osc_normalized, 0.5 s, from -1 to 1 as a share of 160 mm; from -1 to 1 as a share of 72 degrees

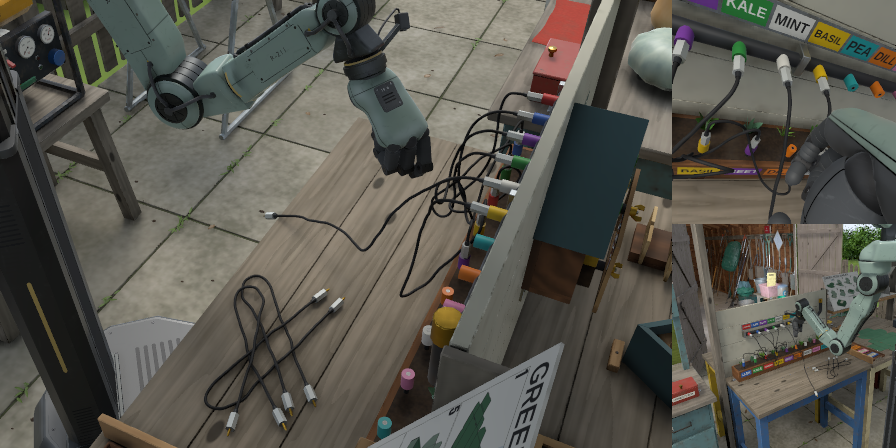R 529 -317 265, 6 17 -98, 28 -95 -15, 18, tips 22 31 129, 23 82 130, 8 52 89, -14 48 79. Base. Camera 163 -1175 980, 21 70 -68, 96 -29 0

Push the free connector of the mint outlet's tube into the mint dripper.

[-0.303, 0.343, -0.299, -0.039, 0.072, 0.521, 0.68, 0.000, 0.000, 0.000, 0.000, 0.000, 0.000, 0.000, 0.000, 0.000, 0.000, 0.000, 0.000, 0.000, 0.000, 0.000]
